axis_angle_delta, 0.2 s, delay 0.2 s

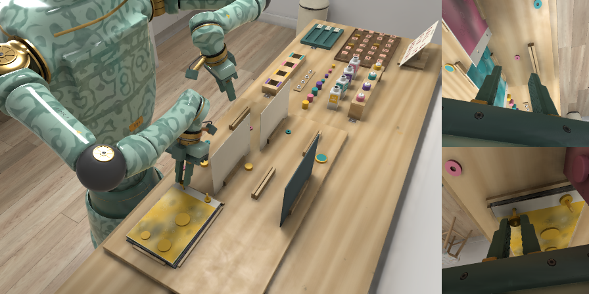R 371 -77 72, 0 -35 -94, 100 0 0, 16. L 373 165 210, 12 23 -97, -87 50 1, 41. Base. Camera 820 -576 813, -39 61 -69, 86 52 -3

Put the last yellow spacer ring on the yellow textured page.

right position: 0.0 0.0 -2.2; gripper: 1.3
left position: 0.0 0.0 0.0
base: 0.0 0.0 0.0
